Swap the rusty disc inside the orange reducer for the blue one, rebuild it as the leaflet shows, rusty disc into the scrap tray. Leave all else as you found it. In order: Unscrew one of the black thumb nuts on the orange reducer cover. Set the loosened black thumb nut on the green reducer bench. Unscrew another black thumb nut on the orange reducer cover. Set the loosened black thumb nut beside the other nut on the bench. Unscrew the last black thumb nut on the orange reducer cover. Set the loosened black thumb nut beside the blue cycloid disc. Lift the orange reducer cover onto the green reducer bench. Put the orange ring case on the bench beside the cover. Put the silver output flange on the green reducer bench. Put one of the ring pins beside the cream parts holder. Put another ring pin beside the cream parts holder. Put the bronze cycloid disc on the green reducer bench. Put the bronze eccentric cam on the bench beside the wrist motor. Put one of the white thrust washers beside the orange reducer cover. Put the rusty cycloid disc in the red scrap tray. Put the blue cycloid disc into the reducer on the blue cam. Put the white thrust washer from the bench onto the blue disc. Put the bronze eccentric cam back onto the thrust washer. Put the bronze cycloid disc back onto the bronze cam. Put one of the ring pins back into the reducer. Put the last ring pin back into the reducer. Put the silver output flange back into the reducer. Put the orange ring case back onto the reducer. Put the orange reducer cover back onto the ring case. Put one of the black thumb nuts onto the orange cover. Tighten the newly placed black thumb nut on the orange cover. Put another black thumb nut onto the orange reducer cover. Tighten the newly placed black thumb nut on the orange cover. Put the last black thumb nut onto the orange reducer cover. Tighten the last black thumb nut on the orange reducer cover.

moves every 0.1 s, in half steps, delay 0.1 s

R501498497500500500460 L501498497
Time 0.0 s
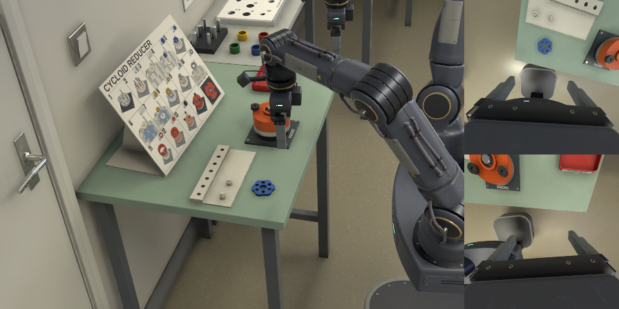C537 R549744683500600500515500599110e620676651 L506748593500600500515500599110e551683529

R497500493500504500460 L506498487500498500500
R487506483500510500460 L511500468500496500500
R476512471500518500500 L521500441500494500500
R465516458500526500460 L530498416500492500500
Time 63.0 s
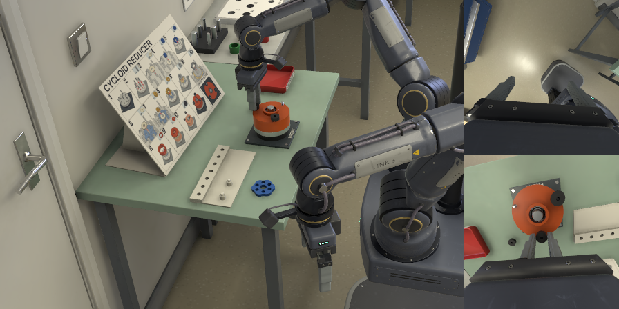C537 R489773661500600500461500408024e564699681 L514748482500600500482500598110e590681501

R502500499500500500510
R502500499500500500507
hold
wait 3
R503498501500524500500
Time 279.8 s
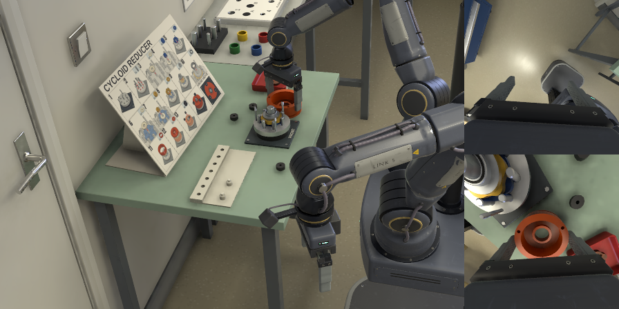C537 R510786687500600500434500575103e578689675 L514748482500600500482500598110e590681501

R501422497
R499414492
R494422479
R485436454
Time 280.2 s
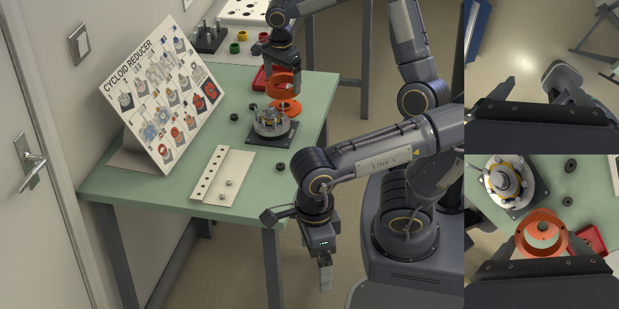C537 R510770685500600500434500575103e582685671 L514748482500600500482500598110e590681501

R476456430
R472476414
R471492411500502500500
R472504414
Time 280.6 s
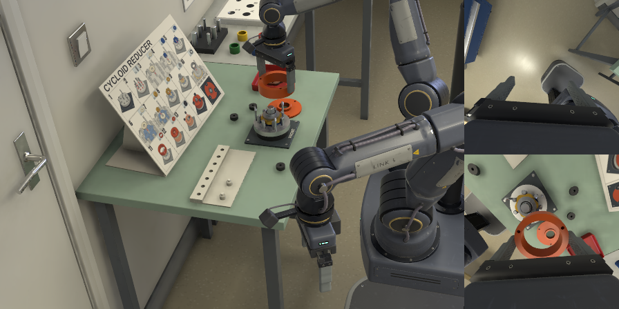C537 R503764666500600500434500575103e579684668 L514748482500600500482500598110e590681501

R476512430
R486520456
R496522484
R501516497
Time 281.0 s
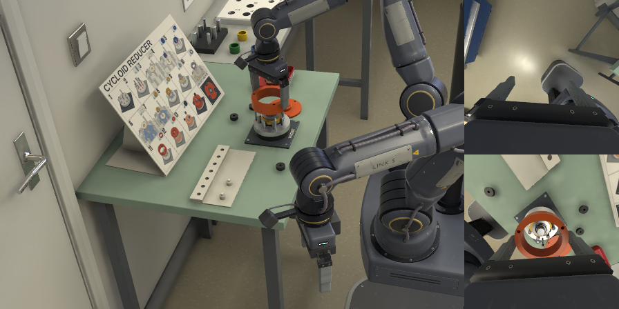C537 R500769658500600500434500575103e574685667 L514748482500600500482500598110e590681501

hold
hold
R502496499
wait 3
R502498499
hold
R502500499
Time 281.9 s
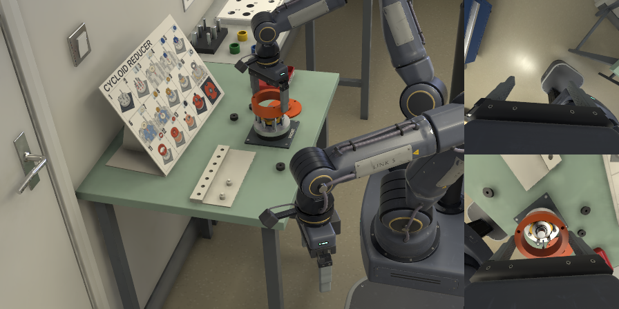C537 R500769658500600500434500575103e573685667 L514748482500600500482500598110e590681501

R503502501
R503502501
R502500499
R502500499
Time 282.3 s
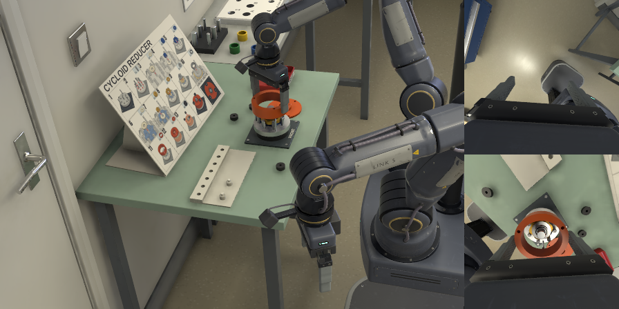C537 R500770658500600500434500575103e573685667 L514748482500600500482500598110e590681501

R502502499
R502506499
R502508499
R502508499
